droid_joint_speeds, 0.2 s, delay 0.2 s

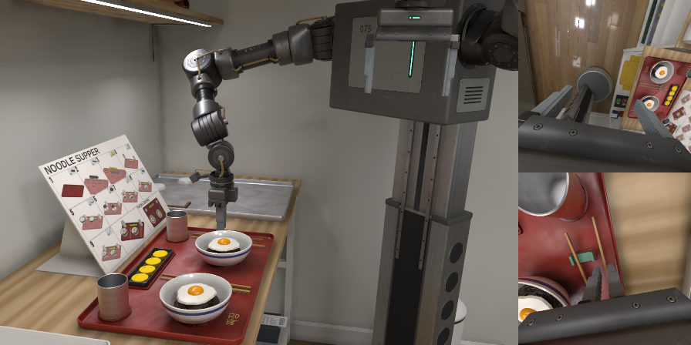R joints 73 44 -121 108 -52 -24 13, 388 -319 843, 0 0 -100, -70 -72 0, 12. L joints 138 39 -107 139 -70 35 -128, 359 236 1274, 0 0 -100, 66 -75 0, 110. Torso joints 880. Base. Camera 979 696 1324, -56 -79 -26, -82 57 2

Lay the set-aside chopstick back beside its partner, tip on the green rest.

[-0.13, -0.07, 0.00, -0.04, 0.07, -0.10, 0.01, 0.89, 0.00, -0.01, 0.00, -0.01, 0.00, 0.00, 0.00, 0.00, 0.000, 0.000, 0.000, 0.00]
